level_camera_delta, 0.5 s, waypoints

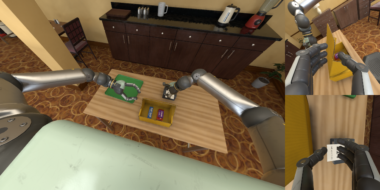R 206 639 458, -21 91 36, 19 -32 93, 26, tips 0 -23 145, 23 21 147, 0 21 147, -23 21 147. L -38 501 337, 91 32 -28, -41 49 -77, 27, tips 0 23 145, 23 -21 147, 0 -21 146, -23 -21 147. Base. Head 16 56. Camera 801, 0 83 55, 100 0 0

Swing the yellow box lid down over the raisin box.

R454518524490512512501t500500500i500500500m500500500r500500500 L500500500500500500501t500500500i500500500m500500500r500500499 B500500500
